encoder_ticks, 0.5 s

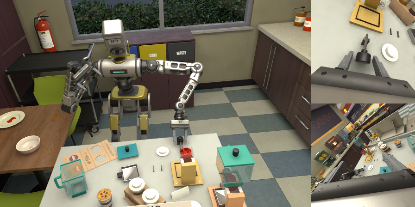R joints 50 21 -3 144 -117 92 47, 378 -86 413, 66 74 -16, 62 -65 -44, 110. L joints 36 88 -70 117 -163 31 84, 444 402 33, 74 2 -68, 12 -99 11, 58. Torso joints 347. Base. Camera 1545 396 1043, -83 -10 -56, -7 100 -6
2613,2286,2012,3684,712,3097,2579,110,2457,3048,1252,3375,191,2400,3002,58,347,0,0,2048

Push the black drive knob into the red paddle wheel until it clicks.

2613,2286,2012,3684,712,3097,2579,110,2458,3050,1254,3378,196,2402,2998,29,347,0,0,2048
